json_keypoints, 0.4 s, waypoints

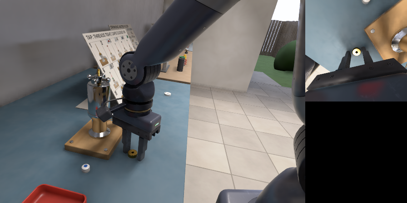R 345 -208 872, 0 0 -100, 81 -59 0, 36. Camera 353 172 1194, -10 -90 -42, -99 6 11
{"arm": {"points": [345.6, -208.0, 992.2, 322.5, -191.2, 872.4, 367.9, -224.1, 872.1]}}

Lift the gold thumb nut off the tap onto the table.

{"arm": {"points": [347.2, -209.4, 1014.6, 324.4, -193.0, 894.5, 370.0, -225.9, 894.6]}}
